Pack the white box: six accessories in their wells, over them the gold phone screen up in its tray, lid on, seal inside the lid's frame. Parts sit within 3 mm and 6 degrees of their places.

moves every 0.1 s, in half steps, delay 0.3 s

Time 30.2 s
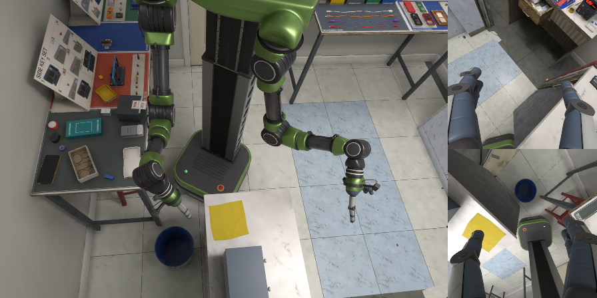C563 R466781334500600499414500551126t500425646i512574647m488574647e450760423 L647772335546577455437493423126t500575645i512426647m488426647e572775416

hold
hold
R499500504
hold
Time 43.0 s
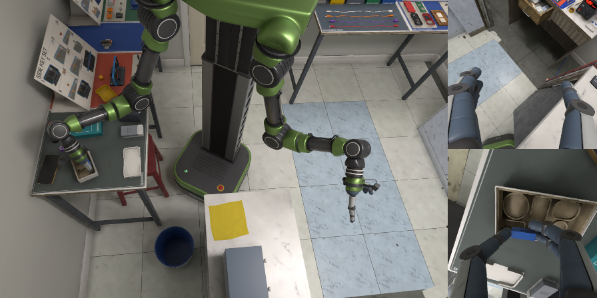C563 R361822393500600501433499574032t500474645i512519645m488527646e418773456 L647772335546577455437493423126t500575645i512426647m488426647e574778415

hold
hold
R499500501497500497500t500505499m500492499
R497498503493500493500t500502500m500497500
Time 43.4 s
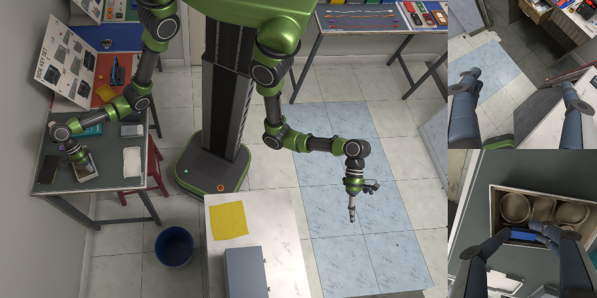C563 R361826393500600501432500574032t500474645i512519645m488527646e418773456 L647772335546577455437493423126t500575645i512426647m488426647e574778415

R496492507477500481500t500499500i500501500m500501500
R495488509461500465500t500498500i500502500m500502500
R493484513447500452500t500496499i500504500m500503499
R490482513442500445500t500497500
R493482507452502457500i500505501
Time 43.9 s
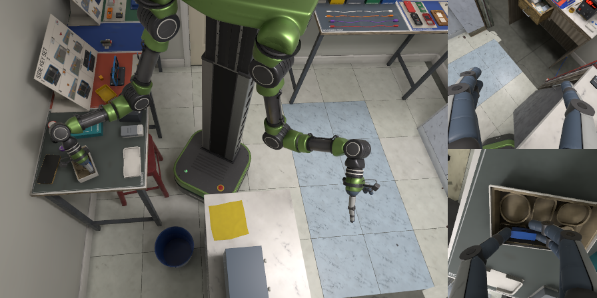C563 R360826393505600495432507573034t500473645i512519645m488529646e416773457 L647772335546577455437493423126t500575645i512426647m488426647e574778415

R499486499i500507501m500499500
R504490490t500499500m500499501
R510494487496500496500i500505501
R512498484i500503501
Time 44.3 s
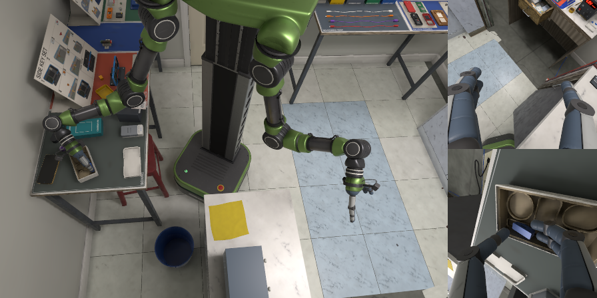C563 R360824393529590469439543567040t500470645i512523645m488531646e410771460 L647772335546577455437493423126t500575645i512426647m488426647e574778415

R512500484i500502501
R510502484
R510502487
R505504491
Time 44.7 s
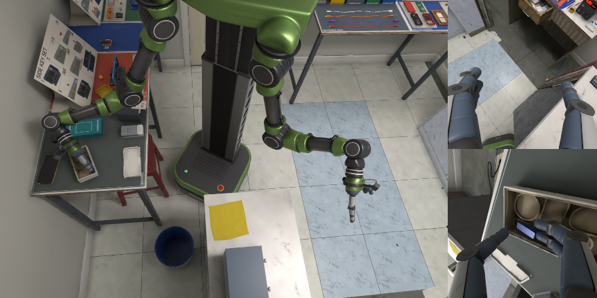C563 R361823391532588466440547565043t500469645i512529646m488530646e410770459 L647772335546577455437493423126t500575645i512426647m488426647e574778415

R504504496
hold
R500496503
R500478506503500503500
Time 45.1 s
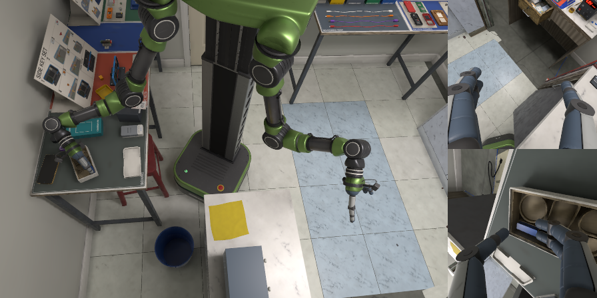C563 R362823389532588466440547565044t500469645i512530647m488530647e410770459 L647772335546577455437493423126t500575645i512426647m488426647e574778415

R497460509504500504500
R497448509506500506500
R497446506506500506500
R499458504
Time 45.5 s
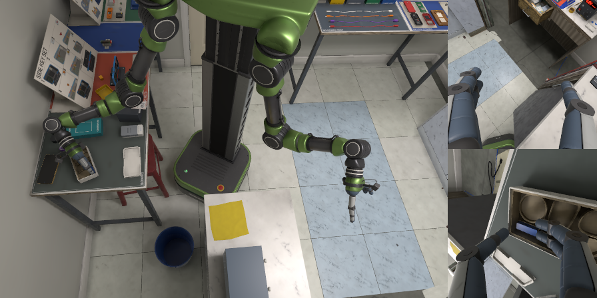C563 R362822389531589466440546566044t500469645i512530647m488530647e411771459 L647772335546577455437493423126t500575645i512426647m488426647e574778415

hold
hold
hold
hold
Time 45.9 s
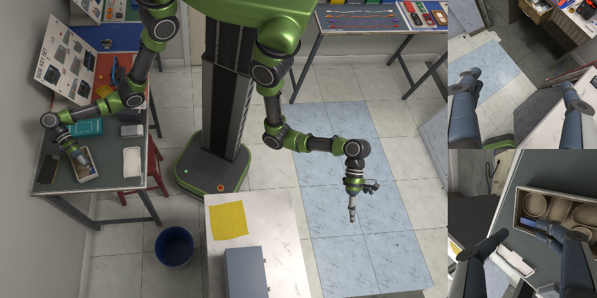C563 R362815390529591469439542567044t500469645i512530647m488530647e411771459 L647772335546577455437493423126t500575645i512426647m488426647e574778415

R490486510503512517500t500496500i500505500m500504500
R478476520508526535500t500490500i500511500m500510500
R458472535508546558500m500510500
R442472549507564571500t500493500
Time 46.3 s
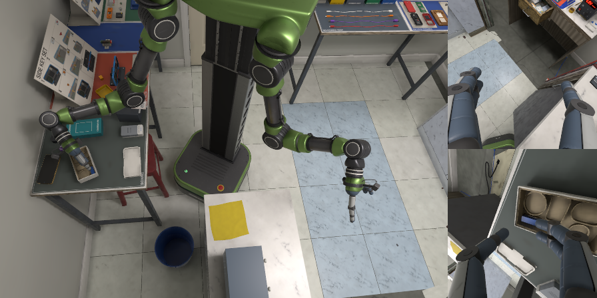C563 R361814390528591469439541568045t500468645i512530647m488530647e412771459 L647772335546577455437493423126t500575645i512426647m488426647e574778415

R419476567499580571500
R398480580491592558500
R379486592492598526500
R366490593497600489500
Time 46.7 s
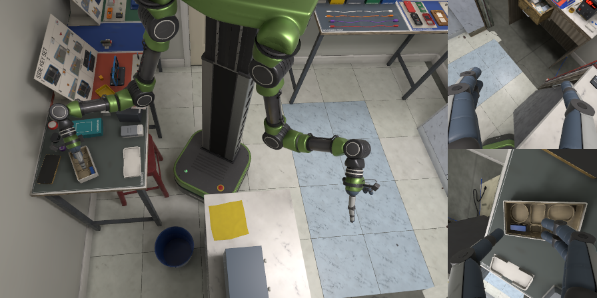C563 R353811396490595471451520585063t500459645i512540647m488540647e425778466 L647772335546577455437493423126t500575645i512426647m488426647e574778415

R366496588509594456500
R374504579521586437500
R399514561526570439500
R427522547527552451500
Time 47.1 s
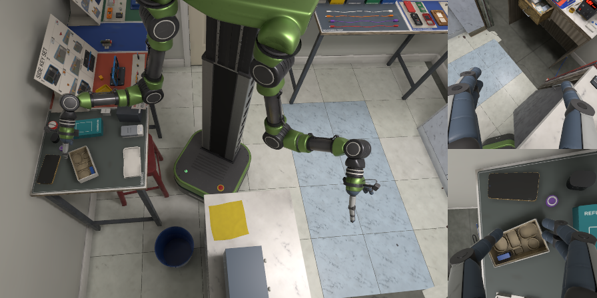C563 R337809408471593478490520598064t500459645i512540647m488540647e430779470 L648772335546577455437493423126t500575645i512426647m488426647e574778415

R458522529519532471500
R481518517
R495512509506508494500
R499508504
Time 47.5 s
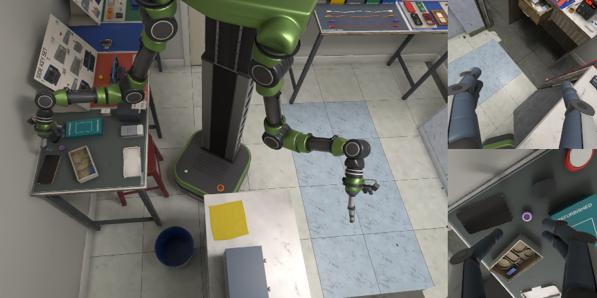C563 R321812418498600498532503595064t500459645i512540647m488540647e409771465 L647772335546577455437493423126t500575645i512426647m488426647e574778415

hold
hold
hold
hold
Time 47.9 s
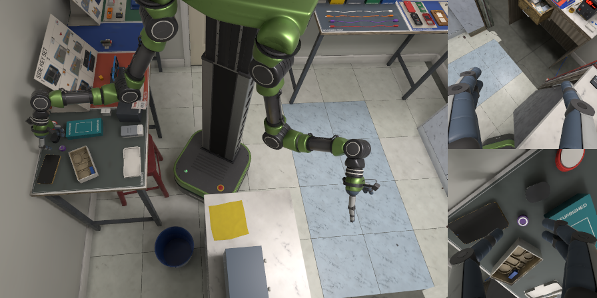C563 R321814419500600500535500594064t500459645i512540647m488540647e407770464 L647772335546577455437493423126t500575645i512426647m488426647e574778415

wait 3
R503500500
hold
hold
R503526503t500508500i500492500m500492500
R503552503t500512500i500488500m500488500
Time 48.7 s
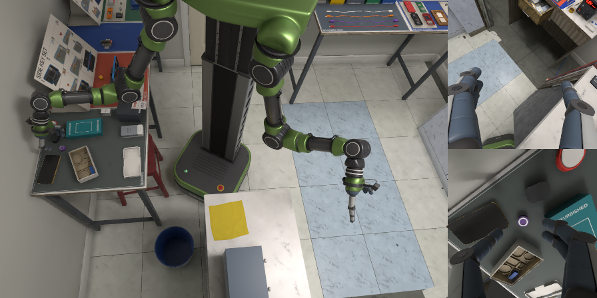C563 R321814419500600500535500594064t500459645i512540647m488540647e407770464 L647772335546577455437493423126t500575645i512426647m488426647e574778415

R506574503t500512500i500488500m500488500
R504578501499498501500t500512500i500488500m500488500
R504564501t500512500i500488500m500488500
R503544503t500506500i500495500m500495500
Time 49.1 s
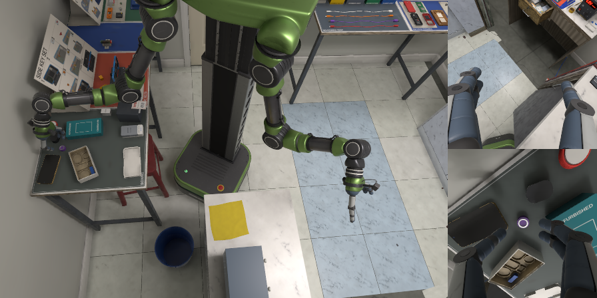C563 R321820419500600500535500594045t500468645i512531647m488531647e408771464 L647772335546577455437493423126t500575645i512426647m488426647e574778415

R500524503t500504499i500497499m500497499
Rt500503500i500497500m500497500
Rt500502500i500498500m500498500
Rt500504499i500496499m500496499
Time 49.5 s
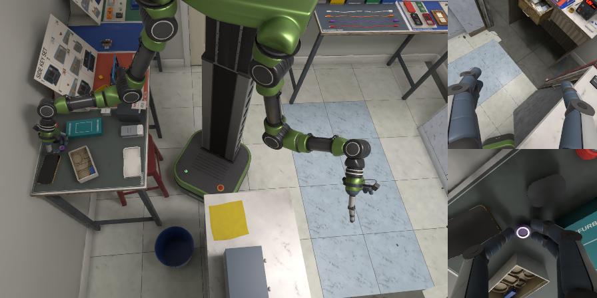C563 R322829419500600500534500594027t500478645i512522647m488522647e409771465 L647772335546577455437493423126t500575645i512426647m488426647e574778415

Rt500507497i500495498m500494498
Ri500495498
Rt500507498i500495499m500493498
Rt500505499i500497500
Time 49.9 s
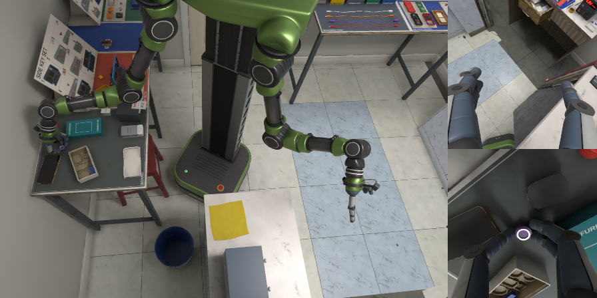C563 R321829419500600500534501594022t500481645i512518646m488520646e409771465 L647772335546577455437493423126t500575645i512426647m488426647e574778415

Rm500492498
Rt500506499
hold
hold
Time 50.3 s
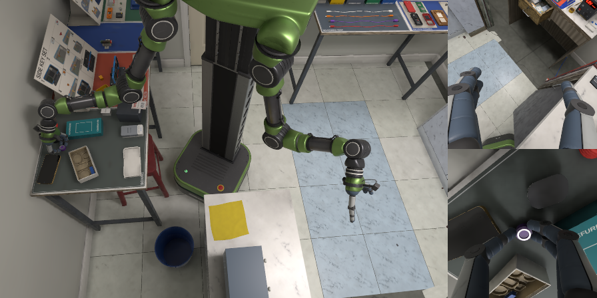C563 R321829419500600500534501594019t500482644i512516645m488521646e409771465 L647772335546577455437493423126t500575645i512426647m488426647e574778415

R501472501
R508444500500496500500t500507498i500497499m500491498
R532414489500474500500
R562402476500450500500
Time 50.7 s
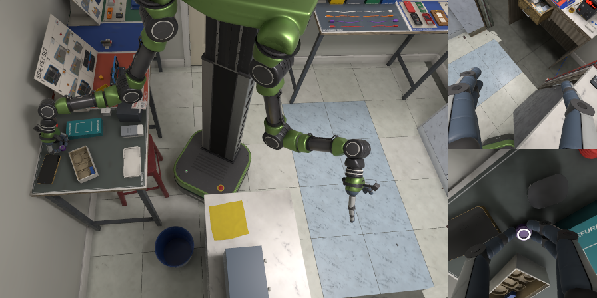C563 R321829419500600500534500594019t500482645i512516646m488520646e409771465 L647772335546577455437493423126t500575645i512426647m488426647e574778415

R593412464500424500500
R611432457500408500500
R622458451501398499500
R619478451501396499500
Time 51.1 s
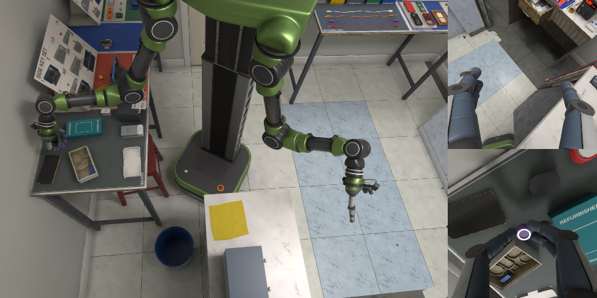C563 R328816416499600499516501599019t500482645i512516645m488520647e411772464 L647772335546577455437493423126t500575645i512426647m488426647e574778415

R602502460501412499500
R576520470500434497500
R546526484500460497500
R524524492
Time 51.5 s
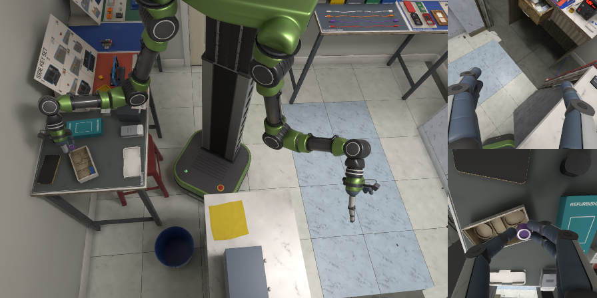C563 R344811409499600500471500596019t500482645i512516645m488520647e414773463 L647772335546577455437493423126t500575645i512426647m488426647e574778415

R510518498
hold
hold
hold
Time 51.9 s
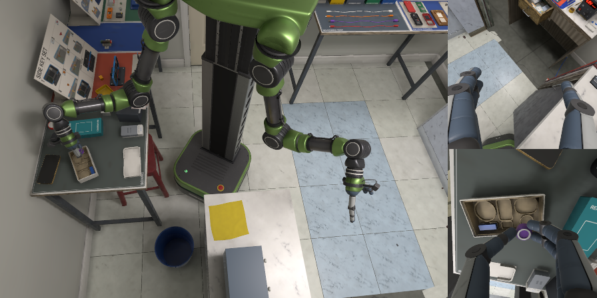C563 R351814406499600500450500587019t500482645i512516645m488520647e417774462 L647772335546577455437493423126t500575645i512426647m488426647e574778415

hold
R501522501
R503544500
R504560501
R501558501
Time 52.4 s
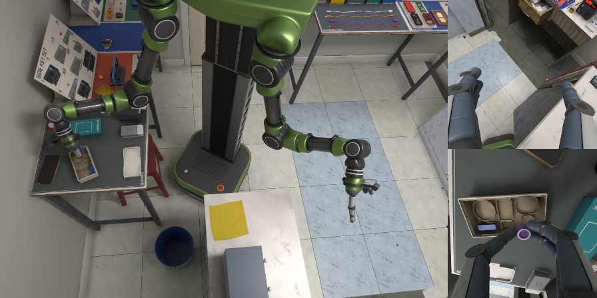C563 R351815406500600500449500586019t500482645i512516645m488520647e417774462 L647772335546577455437493423126t500575645i512426647m488426647e574778415

R500546503499500501500
R500530503
R500518503
hold
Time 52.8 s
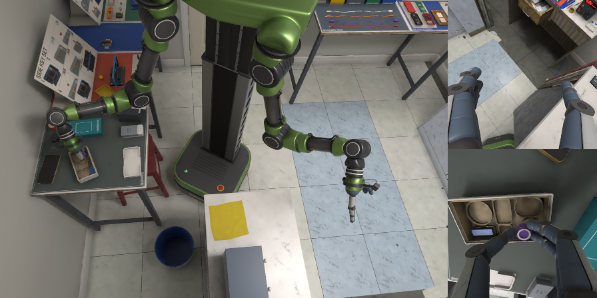C563 R352822406500600500449500586019t500482645i512516645m488520647e418775462 L647772335546577455437493423126t500575645i512426647m488426647e574778415

hold
hold
R501498501501500501500t500504499m500493498
R503498500509500505500t500501500i500499500m500498500
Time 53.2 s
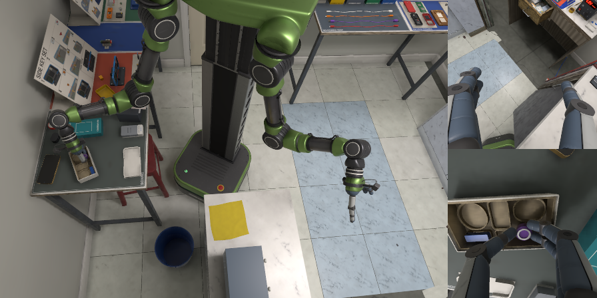C563 R351826406500600500449500586019t500482645i512516645m488520647e419775462 L647772335546577455437493423126t500575645i512426647m488426647e574778415

R504494496529500516500t500499500i500501500m500501500
R505490491552500530500t500498500i500503500m500502500
R507488487570500542500t500497500i500504500m500503500
R507486487577500547500
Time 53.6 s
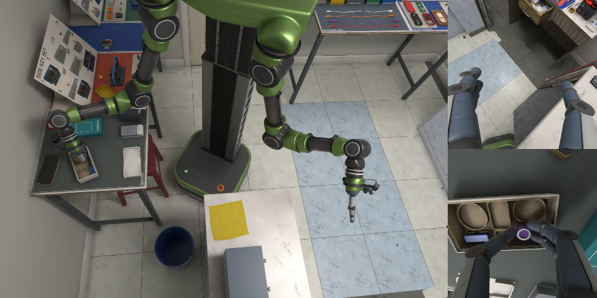C563 R352826406499600501449499586020t500482645i512516645m488520647e419775462 L647772335546577455437493423126t500575645i512426647m488426647e574778415

R504486499560500538500m500502500
R499490510537500525500t500498500m500500499
R496494518i500501500
R495498523t500498500i500502501m500499500
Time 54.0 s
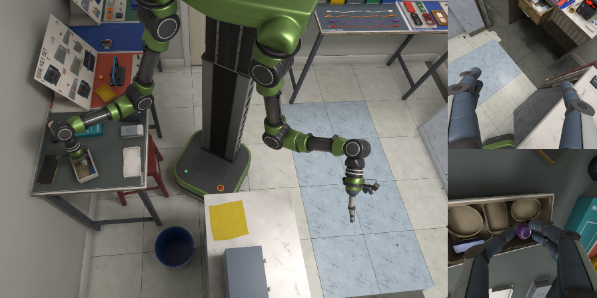C563 R352825405482594530452465581025t500479645i512519646m488523647e421774456 L647772335546577455437493423126t500575645i512426647m488426647e574778415

R496500521
R496500516
R497502511i500501500
R499504507i500501500
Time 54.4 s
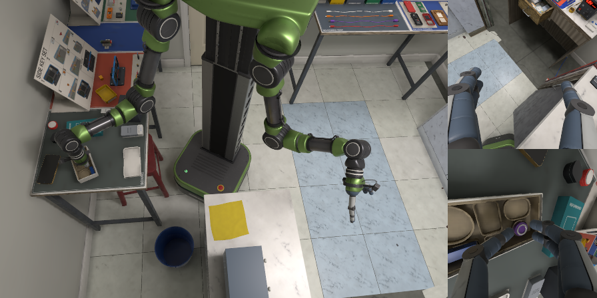C563 R351824407473585545457447573028t500477645i512521646m488523646e422774454 L647772335546577455437493423126t500575645i512426647m488426647e574778415

hold
R500498503
R501480499497500497500t500499501
R501460496493500496500
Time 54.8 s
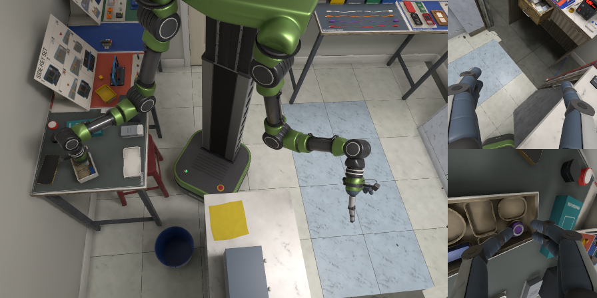C563 R351824409473585545457447573029t500477645i512522647m488523647e423774454 L647772335546577455437493423126t500575645i512426647m488426647e574778415

R500444494491500495500
R500442497491500495500
R500456500
hold
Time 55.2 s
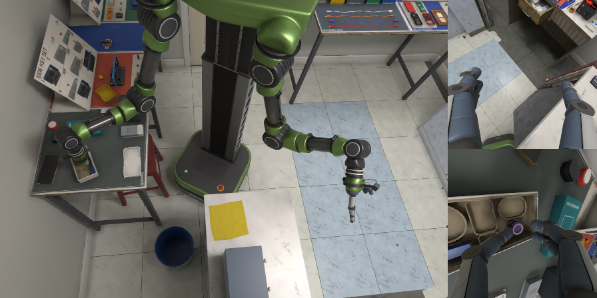C563 R351822408473586544457449574030t500476646i512522647m488523647e422774454 L647772335546577455437493423126t500575645i512426647m488426647e574778415

R500488503
hold
hold
hold
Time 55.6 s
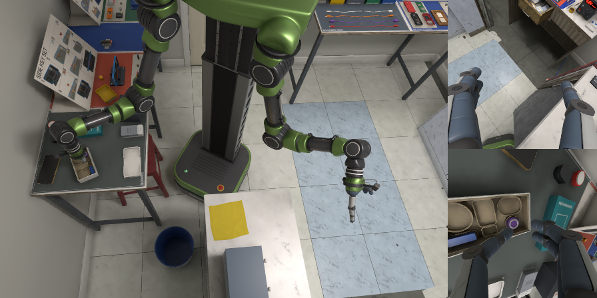C563 R351815408475588541456452576030t500476646i512522647m488523647e421774454 L647772335546577455437493423126t500575645i512426647m488426647e574778415

R496488507486488503500t500497500i500504500m500504500
R492480511469476506500t500488500i500513500m500512500
R483476520449456512500t500480500i500520500m500520500
R477476527437438520500t500476500i500524500m500524500
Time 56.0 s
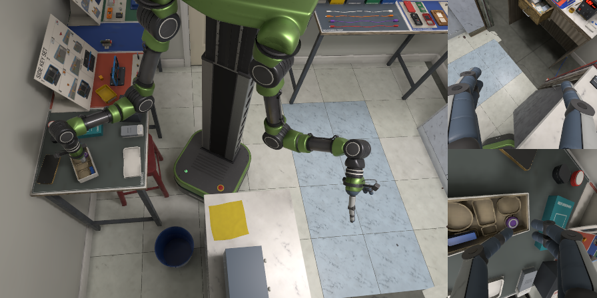C563 R351815408475588541456452576030t500476646i512522647m488523647e421774454 L647772335546577455437493423126t500575645i512426647m488426647e574778415

R471480533438424530500
R465482536447414538500t500490499
R457484536470408546500
R451486536493406551500
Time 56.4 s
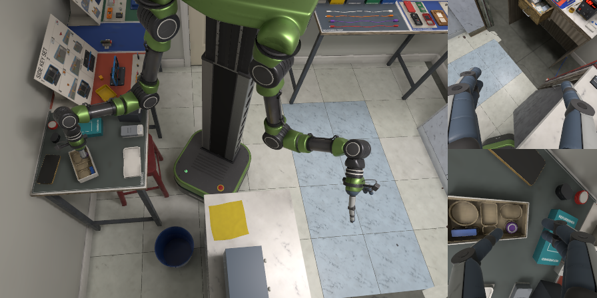C563 R348811410461592505438470572077t500452646i512546647m488546647e428778465 L647772335546577455437493423126t500575645i512426647m488426647e574778415

R446488536518406551500
R446492536538408547500
R443492537555412544500
R443494537564416540500
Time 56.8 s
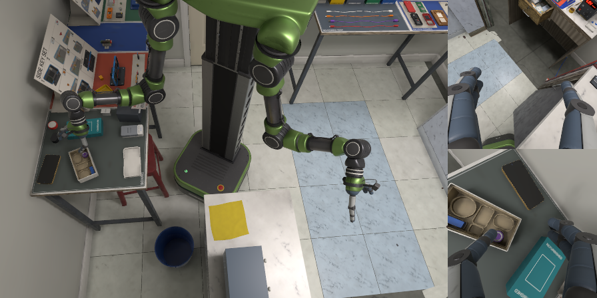C563 R342809414447581475420461546084t500449645i512549647m488550647e432780471 L647772335546577455437493423126t500575645i512426647m488426647e574778415

R443494537570418537500
R444496535573418534500
R444496535576418528500
R444496535578420522500
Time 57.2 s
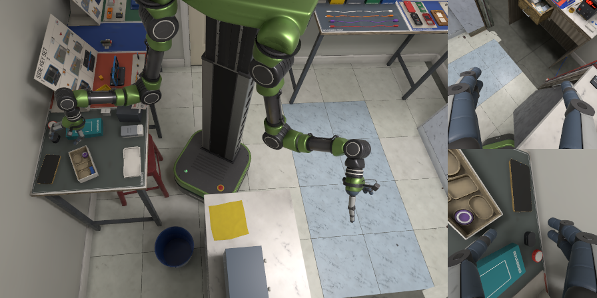C563 R332808420441575470424436487084t500449645i512550647m488550647e427778469 L647772335546577455437493423126t500575645i512426647m488426647e574778415

R443496534579420510500
R444496532578420494500
R445498528573422476500
R448500528568424458500
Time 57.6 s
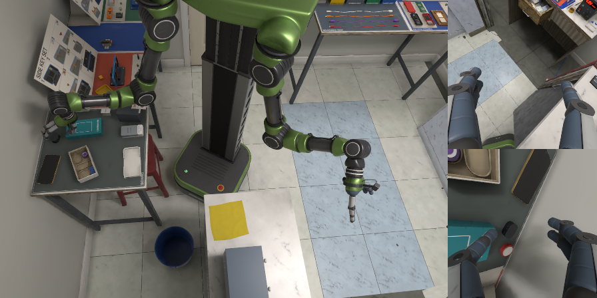C563 R324808425442577474446440440084t500449645i512550647m488550647e422777466 L647772335546577455437493423126t500575645i512426647m488426647e574778415

R451500525561428442500
R455502524551432432500
R464510518537446436500
R476518513523460447500
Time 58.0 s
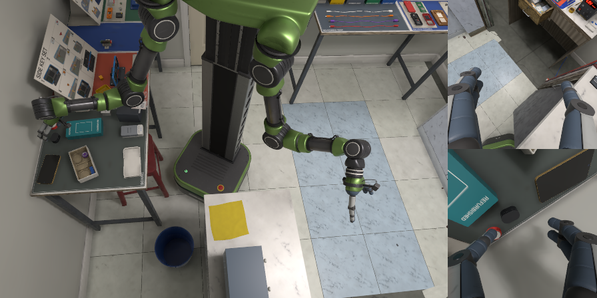C563 R315808430466593488477479405084t500449645i512550647m488550647e406768458 L647772335546577455437493423126t500575645i512426647m488426647e574778415

R489520509513476466500
R496518507
R499512504
hold
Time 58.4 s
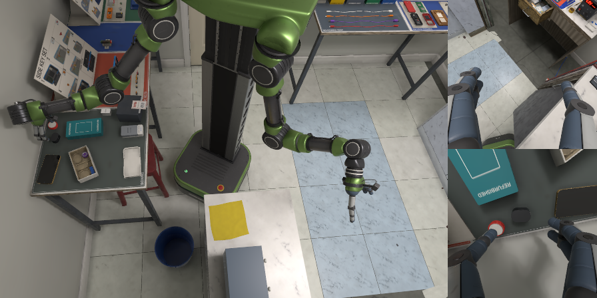C563 R311811432497600499499499400084t500449645i512550647m488550647e391755452 L647772335546577455437493423126t500575645i512426647m488426647e574778415

hold
R501500501
hold
hold
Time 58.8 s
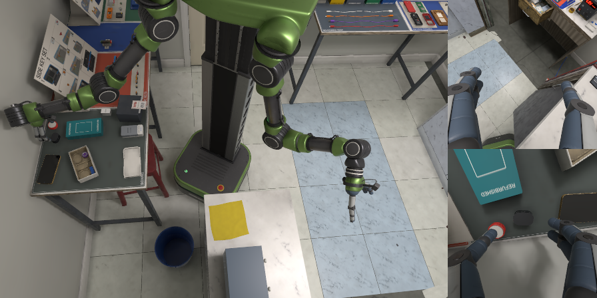C563 R311813432500600500501500400084t500449645i512550647m488550647e389754451 L647772335546577455437493423126t500575645i512426647m488426647e574778415

R501526501499502501500t500505500i500496500m500497500
R500554500499504501500t500506500i500495500m500496500
R500574500
R500578500500504500500t500506500i500495500m500496500
R500562500500504500500t500505500i500495500m500496500
R501544501t500505500i500495500m500496500
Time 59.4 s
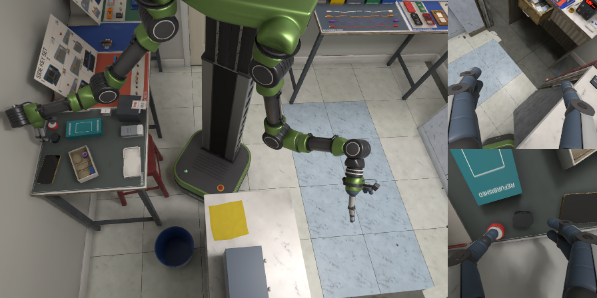C563 R311815432500600500500500400079t500452645i512547647m488548647e389753451 L647772335546577455437493423126t500575645i512426647m488426647e574778415

R501524501t500505500i500495500m500495500
R501510501499500501500t500505500i500495500m500495500
Rt500505500i500495500m500495500
Rt500505500i500495500m500495500
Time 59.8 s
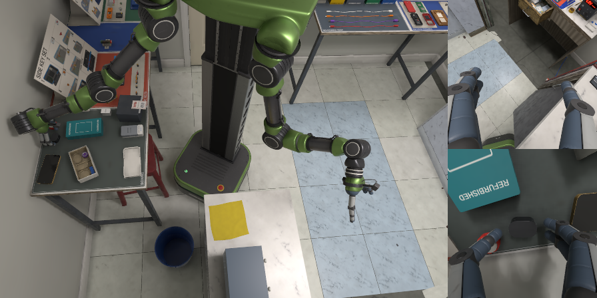C563 R311826432500600500498500400068t500458645i512542647m488544647e387751450 L647772335546577455437493423126t500575645i512426647m488426647e574778415

Rt500505500i500495500m500495500
Rt500505500i500495500m500495500
Rt500505500i500495500m500495500
Rt500505500i500495500m500495500
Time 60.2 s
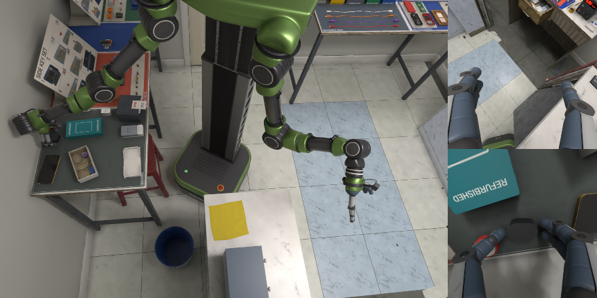C563 R311828432500600500498500400056t500464645i512536647m488538647e387750450 L647772335546577455437493423126t500575645i512426647m488426647e574778415

Rt500505500i500495500m500495500
Rt500505500i500495500m500494500
Rt500499500i500499500m500494500
Rt500501500m500499500
